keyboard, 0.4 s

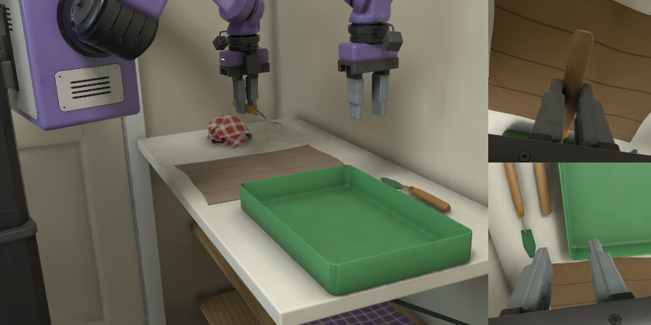R 208 251 1043, 0 100 0, -90 0 -43, 39. L -10 281 1260, 0 100 0, 90 0 43, 17. Base. Camera 426, -2 31 95, 100 5 0

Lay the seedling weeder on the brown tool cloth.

R> w1 L> a1 x17 B 0 0 -5.8
